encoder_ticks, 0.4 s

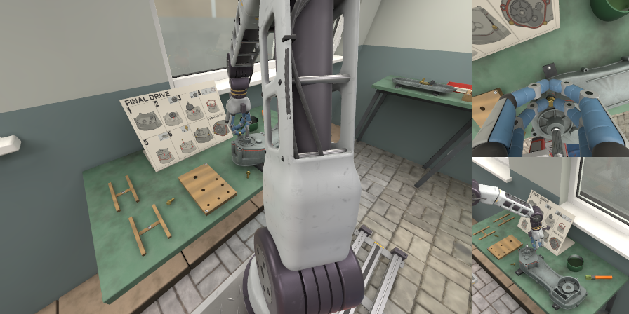R joints 29 22 103 0 51 78, 777 -263 126, 4 -2 -100, -29 -96 1, 0, tips 18 -8 143, 18 4 143, -18 12 145, -18 -11 146. Torso joints 328. Base. Head -39 40. Camera 303 136 490, 59 -48 -64, -63 -77 0
2380,2303,3225,2046,2634,2930,0,18,-8,143,18,4,143,-18,12,145,-18,-11,146,328,0,0,2048,1601,2504

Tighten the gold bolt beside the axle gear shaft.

2373,2304,3225,1980,2645,3538,13,18,-16,146,18,15,146,-18,14,146,-18,-14,146,328,0,0,2048,1601,2504
